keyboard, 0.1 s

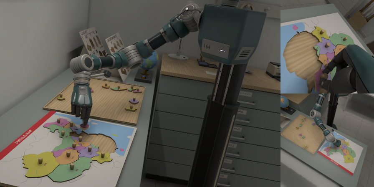R -146 488 974, 0 100 2, 27 2 -96, 1, tips 15 35 124, 16 58 125, 7 45 65, -10 41 58, -21 41 53. Base. Camera 564, 5 33 94, 99 -14 0

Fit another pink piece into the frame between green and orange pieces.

> f7 x1
